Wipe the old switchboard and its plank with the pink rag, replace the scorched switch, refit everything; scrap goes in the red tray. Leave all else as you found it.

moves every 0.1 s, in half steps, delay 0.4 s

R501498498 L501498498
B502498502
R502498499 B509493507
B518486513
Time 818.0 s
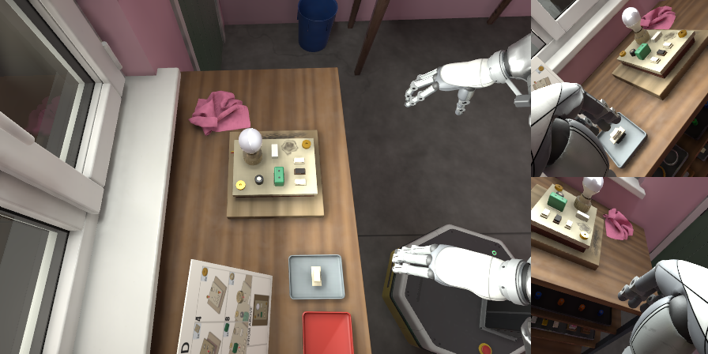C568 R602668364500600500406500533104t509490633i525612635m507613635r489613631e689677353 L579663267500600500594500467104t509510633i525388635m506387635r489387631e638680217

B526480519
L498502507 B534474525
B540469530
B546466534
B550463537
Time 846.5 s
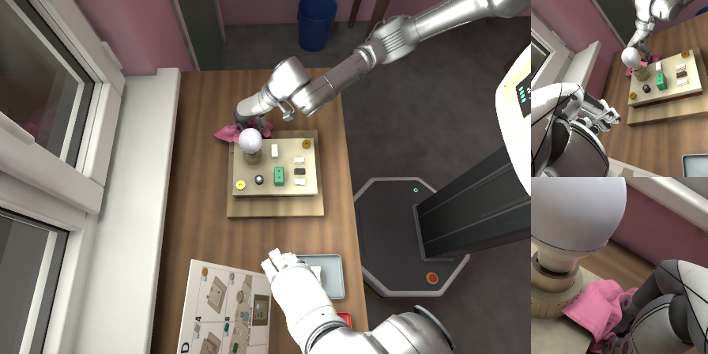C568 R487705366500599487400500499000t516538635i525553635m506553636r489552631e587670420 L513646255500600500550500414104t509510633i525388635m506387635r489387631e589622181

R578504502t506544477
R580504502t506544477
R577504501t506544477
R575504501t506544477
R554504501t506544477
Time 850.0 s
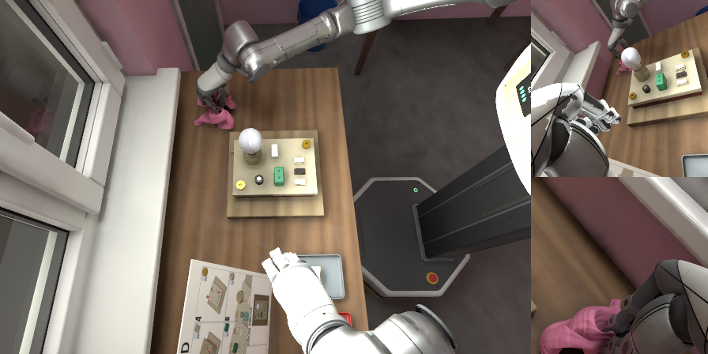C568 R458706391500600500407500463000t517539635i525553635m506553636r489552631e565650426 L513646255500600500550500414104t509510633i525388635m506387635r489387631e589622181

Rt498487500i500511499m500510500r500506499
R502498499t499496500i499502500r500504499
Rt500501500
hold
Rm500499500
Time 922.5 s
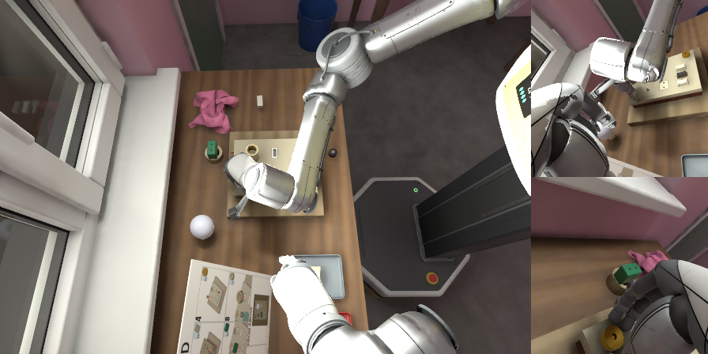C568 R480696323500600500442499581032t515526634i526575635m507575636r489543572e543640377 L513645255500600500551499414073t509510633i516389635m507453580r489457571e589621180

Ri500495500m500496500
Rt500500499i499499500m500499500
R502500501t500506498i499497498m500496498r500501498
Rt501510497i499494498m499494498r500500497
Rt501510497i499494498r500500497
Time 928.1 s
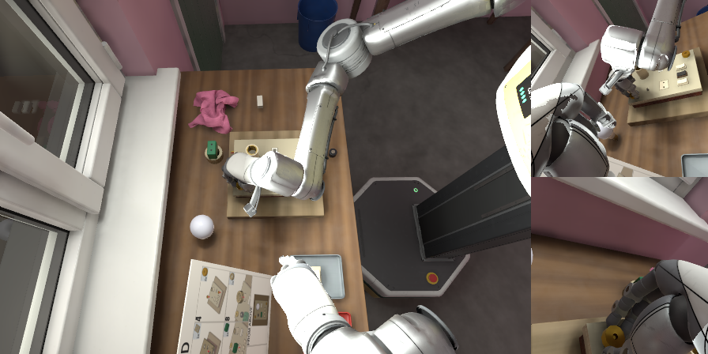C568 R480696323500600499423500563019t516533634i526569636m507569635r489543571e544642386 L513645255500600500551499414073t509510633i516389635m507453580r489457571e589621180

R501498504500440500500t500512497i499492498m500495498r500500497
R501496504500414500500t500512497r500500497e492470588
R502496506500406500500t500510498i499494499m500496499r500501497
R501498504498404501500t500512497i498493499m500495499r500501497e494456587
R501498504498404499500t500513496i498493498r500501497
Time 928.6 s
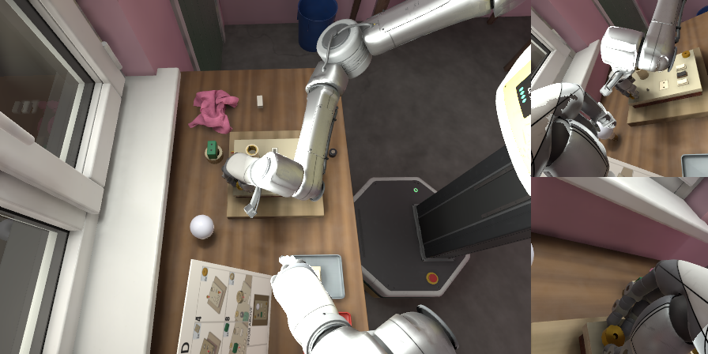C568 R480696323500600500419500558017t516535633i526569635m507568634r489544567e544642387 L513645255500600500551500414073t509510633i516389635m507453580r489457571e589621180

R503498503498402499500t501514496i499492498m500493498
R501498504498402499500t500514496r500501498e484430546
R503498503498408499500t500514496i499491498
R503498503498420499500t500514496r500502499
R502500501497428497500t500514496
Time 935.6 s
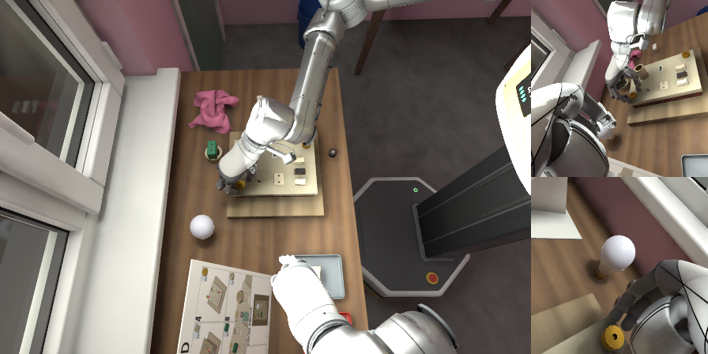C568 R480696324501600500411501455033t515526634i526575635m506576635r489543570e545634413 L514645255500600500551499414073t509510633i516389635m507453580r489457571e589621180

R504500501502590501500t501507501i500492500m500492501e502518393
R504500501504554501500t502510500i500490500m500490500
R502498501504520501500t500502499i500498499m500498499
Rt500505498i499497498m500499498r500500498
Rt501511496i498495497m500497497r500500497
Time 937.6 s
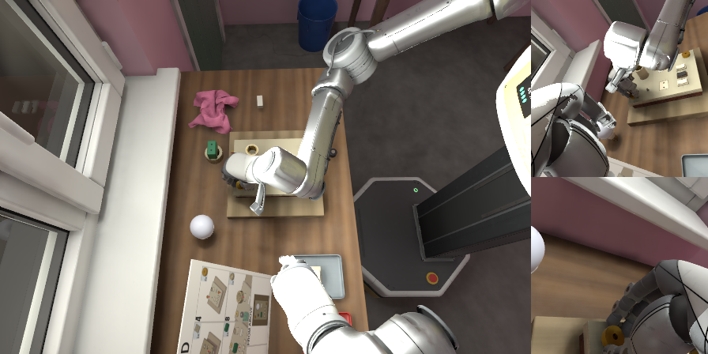C568 R480696323500600501411499545017t516534634i526569636m506567634r489545561e549648389 L513645255500600500551500414073t509510633i516389635m507453580r489457571e589621180

R503496503498402499500t500514496
R503498503498406499500t500513496
R502498501497410497500t500513496
R503498503497416497500t500513496
R501496504498424499500t500513496m500494498
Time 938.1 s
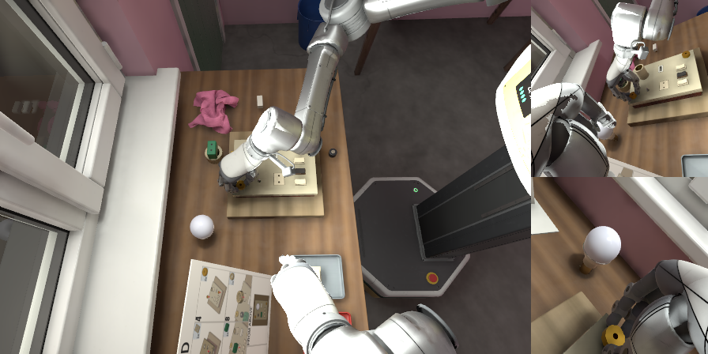C568 R480696324500600502409500458016t516535633i526569636m506566634r488547560e546636412 L513645255500600500551500414073t509510633i516389635m507453580r489457571e589621180

R499496504500430500500t499513496
R501496502502424499500t499512496e491522446
R501496502501414498500t499512497
R502496501499430496500t500506498i499496499m500497499
R504496501499464496500t500499500i500499500m500500499
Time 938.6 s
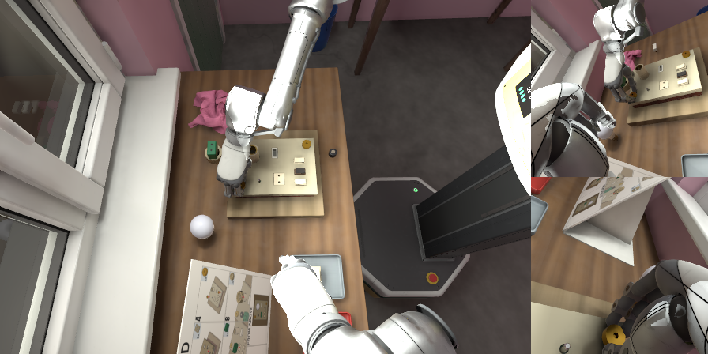C568 R479696324499600501468500405016t516535633i526569635m506566634r488547560e536612413 L513645255500600500551499414073t509510633i516389635m507453580r489457571e589621180

R505496503499488498500i500501500m500501500
R503494503500496500500i500501500m500501500
R503492503500522500500t500499500i500501500m500501500
R503494503502560501500i500502500m500501500
R504498505501582502500t499494500i500505500m500505500r500499501
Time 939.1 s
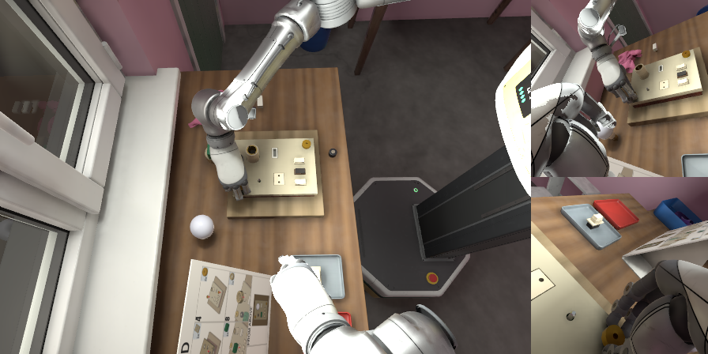C568 R479696324500600500527500404017t516534634i527569635m506567634r488547560e533617400 L513645255500600500551499414073t509510633i516389635m507453580r489457571e589621180

R505498503498582501500t499494500m501507500r500498505
R506498500496576501500i499503500m501507501r501497507e523526543
R508498498496578501500t499497501m501503501r501497507
R506500500497582503500r500499506
R504498499499588502500m500499500r500500504
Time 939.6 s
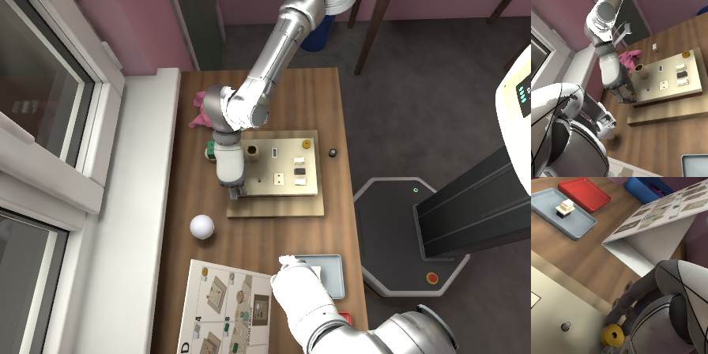C568 R479696324500600502492502400023t516532634i527573636m506571634r488547560e535614409 L514645255500600500551499414073t509510633i516389635m507453580r489457571e589621180

R504500499499594502500
R504500499499598504500
R502500499501598504500r500500501
R502500499501598502500
R502500499501598502500t500502500i500499500e507542402
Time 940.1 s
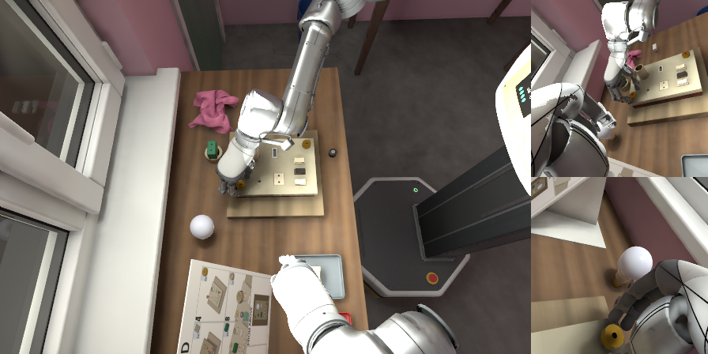C568 R480695324501600501426501433033t514526635i526575636m507576635r489543570e543629416 L513645255500600500551499414073t509510633i516389635m507453580r489457571e589621180

R504500499503598503500t501506500i500496500m500496500
R504500499502598501500t501509500i500492500m500493500
R504502499502574501500t501506500i500490500m500490500e500510408
R504500499504534501500t501506500i500494500m500495500
Rt500501499i500500499m500495500
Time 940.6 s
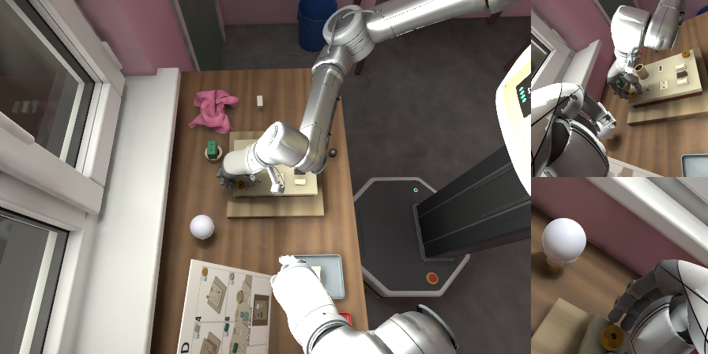C568 R480696324501600499401501517033t515526635i526575636m507576635r489543571e549647398 L513645255500600500551499414073t509510633i516389635m507453580r489457571e589621180

Rt501505498i499496498m500498499
Rt501511497i498492498m499495498r500500497
R502498501500476500500t502516495i498490498m499494497
R501498502500436500500t501513497i499492498m500495498r500500497
R501498504498412501500t501512497i499491498r500500497e493480598
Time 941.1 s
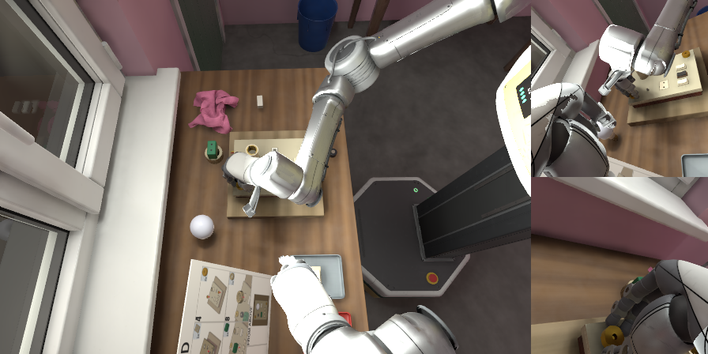C568 R480696323500600500423500563019t516533635i526569636m507568636r489544571e550650381 L513645255500600500551499414073t509510633i516389635m507453580r489457571e589621180

R503498503498404501500t501513496i499491497r500500497
R503498503499404498500t501515495i498490497m500495497r500500497
R502498501499402498500t501516495i498489497m499494497r500501497e489448582
R502498501498402499500t501516495m499493497r500501497
R503498503498404499500t501517495r500501497
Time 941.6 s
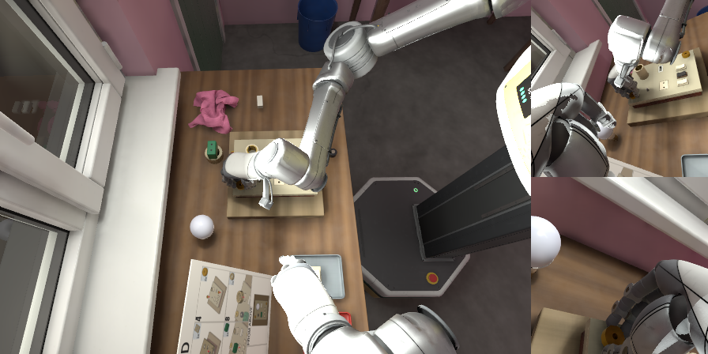C568 R480696324500600501404499529017t516534634i526568636m507567635r489544568e549648394 L514645255500600500551500414073t509510633i516389635m507453580r489457571e589621180

R503498503498406499500t501516495r500501497
R502498501497408497500t501516495i498488496
R502498501497416497500t501516495r500501498
R501498504498424499500t501516495r500501499
R501498504499428498500t500516495
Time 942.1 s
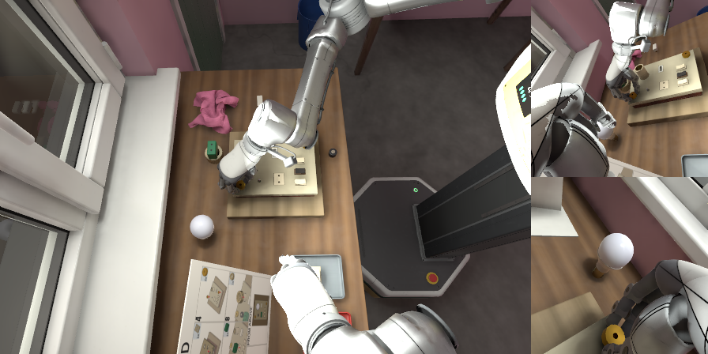C568 R480696324499600502418501442016t516535634i526569636m506567635r489545563e545634414 L513645255500600500551499414073t509510633i516389635m507453580r489457571e589621180

R501498502502422499500t500516495e487518441
R501498502501412498500t500514496i499489497m500494498
R503496503499432496500t500507498i499495499m500498499
R504498501499468498500t500499500i499500500m500501500
R505496503502490499500i499501500
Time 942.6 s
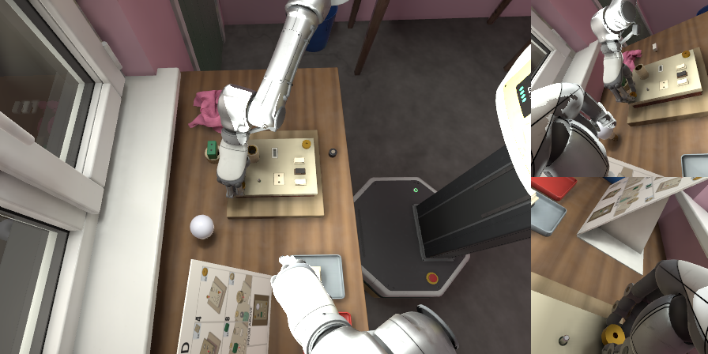C568 R479696324499600501482500402016t516535634i526569636m506566635r489546560e535613411 L514645255500600500551499414073t509510633i516389635m507453580r489457571e589621180

R505492503i500501500m500501500
R503494503502528499500t500500499i500501500m500501500
R501496504500568500500t500499500i500502500m500501500
R504498505499586502500t499494500i500505500m500506500r500499502
R507498504498582501500t499492500i500505499m500508500r500499505e518504555
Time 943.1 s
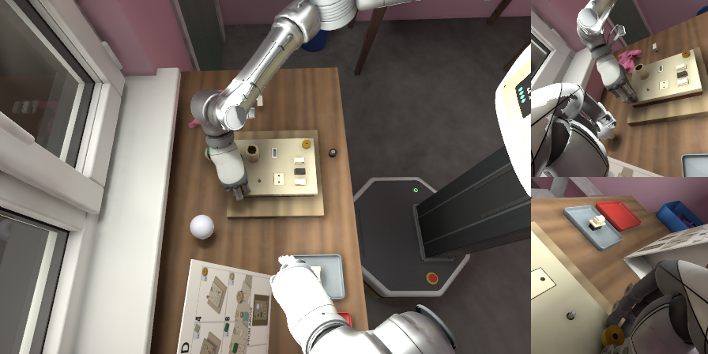C568 R479696324499600500528500404019t516534634i525570636m506568635r489546560e534618399 L513645255500600500551499414073t509510633i516389635m507453580r489457571e589621180

R508498500498580501500t499494500m501508500r500499506e531544541
R506500498499584502500i500501499m501502500r500499506e541578528
R504498499497588503500r500499506
R504498499497592503500m500498500r500499505
R502498499499596504500r500499503
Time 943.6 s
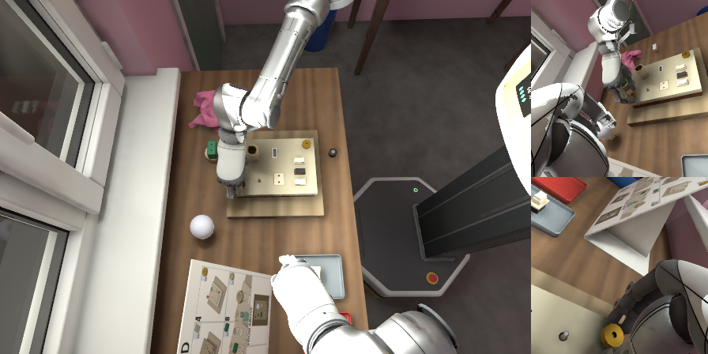C568 R479695324500600502474502403029t515529634i525575636m506574635r489545562e537616412 L514645255500600500551499414073t509510633i516389635m507453580r489457571e589621180

R502500499501598504500
R502500499501598504500e518560424
R502500499501600504500
R502500499501600504500t500501500i500499500m500498500
R502502501502598501500t501505500i500496500m500495500e503526389
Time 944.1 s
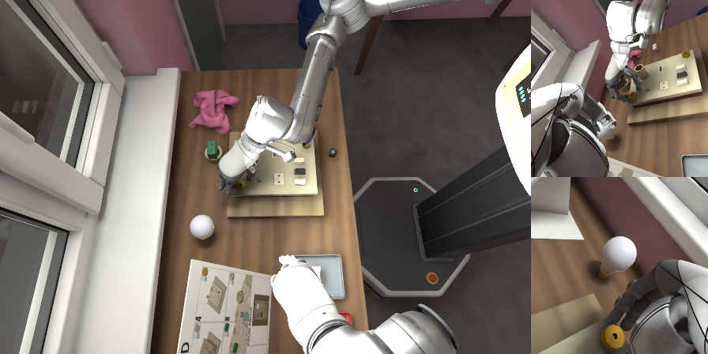C568 R480695324501600500412501453033t515526634i525576635m507576635r489544571e547638413 L514645255500600500551499414073t509510633i516389635m507453580r489457571e589621180

R502500499502590501500t501508500i500493500m500492500
R504498499502558501500t502510500i500490500m500490500
Rt501504500i500491500m500495500
R503496503502504501500t500501500i500501500m500500499
R503498503t500505498i499498499m500496498
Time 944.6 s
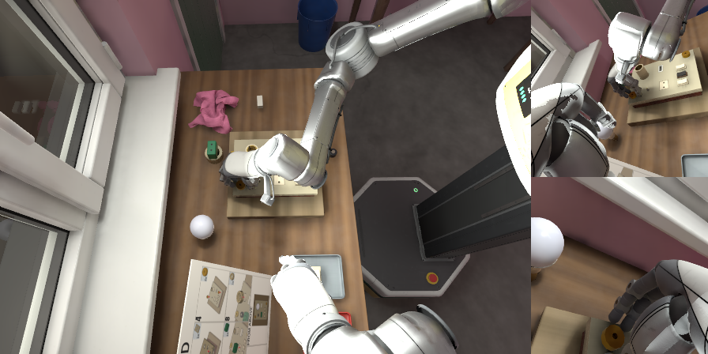C568 R480696324500600499409501542031t515527634i526574635m507574635r489543571e551650389 L513645255500600500551499414073t509510633i516389635m507453580r489457571e589621180

R502498501502494499500t501512496i499495498m499494497r500500497
R502498501500460500500t501517495i499491497m499491497
R501498504500424500500t501515495r500500497e492486588
R501496504500408500500t501515495i498491497r500500497
R501496504498404501500t501515495r500500497e491466598
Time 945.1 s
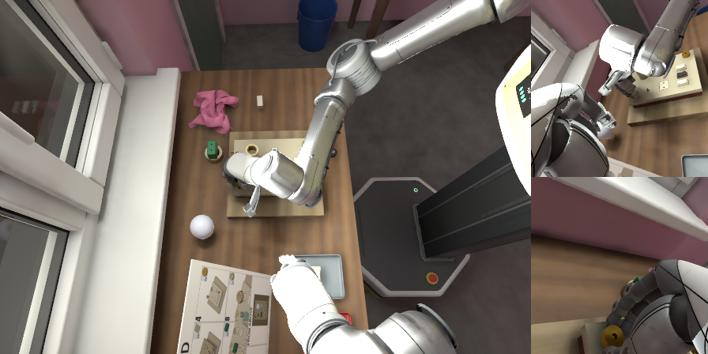C568 R480696323500600500422500563019t516534634i526569636m507568635r489543571e551651381 L513645255500600499551499414073t509510633i516389635m507453580r489457571e589621180

R503496503498404499500t501515496r500500497
R503496503498404499500t501515496r500501497
R502498501498404499500t501514495r500501497e480434566
R502498501498404499500t500514495r500501497
R503498503498404499500t500514495
